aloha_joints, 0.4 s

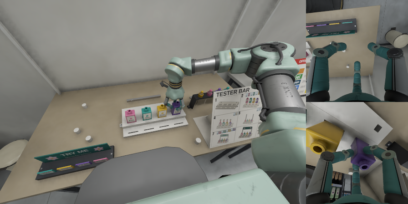R joints 101 39 -112 107 -115 96 -55, 468 -219 925, -4 -11 -99, 3 -99 11, 28, tips 0 -17 144, 24 11 145, -22 9 145. L joints 120 83 -94 114 -135 147 89, 335 461 1099, -1 0 -100, -42 91 0, 58, tips 0 37 147, 32 -18 146, -33 -18 147. Torso joints 367. Base. Head -12 48. Camera 103 -15 1400, 66 -14 -74, -21 -98 0
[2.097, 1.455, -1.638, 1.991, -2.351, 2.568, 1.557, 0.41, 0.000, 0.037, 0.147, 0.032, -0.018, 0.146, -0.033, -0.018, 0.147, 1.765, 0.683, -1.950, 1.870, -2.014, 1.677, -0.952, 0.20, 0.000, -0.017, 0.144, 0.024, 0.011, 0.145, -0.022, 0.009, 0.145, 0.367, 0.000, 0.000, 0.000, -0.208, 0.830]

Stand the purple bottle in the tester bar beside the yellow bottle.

[2.096, 1.454, -1.638, 1.991, -2.351, 2.567, 1.558, 0.41, 0.000, 0.037, 0.146, 0.033, -0.017, 0.147, -0.033, -0.018, 0.146, 1.749, 0.682, -1.953, 1.867, -2.023, 1.664, -0.944, 0.10, 0.000, -0.017, 0.143, 0.014, 0.009, 0.141, -0.012, 0.007, 0.141, 0.367, 0.000, 0.000, 0.001, -0.207, 0.830]
